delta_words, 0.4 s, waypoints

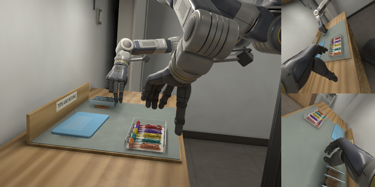R -67 250 1057, 0 100 -7, -14 -7 -99, 12, tips 15 34 124, 24 61 126, 6 60 125, -10 40 66, -21 39 60. L 75 168 579, -6 98 19, 30 20 -93, 96, tips 15 12 123, 21 -106 124, 4 -106 125, -13 -107 122, -28 -104 102. Base. Camera 313, 2 21 98, 100 -8 0

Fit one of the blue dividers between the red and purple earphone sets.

R left 71 down 3 away 39 tipnear 2 ccw 1 tipleft 1 open 1t500499500i500500500m500500500r500500499l500500500 L right 0 B500500500
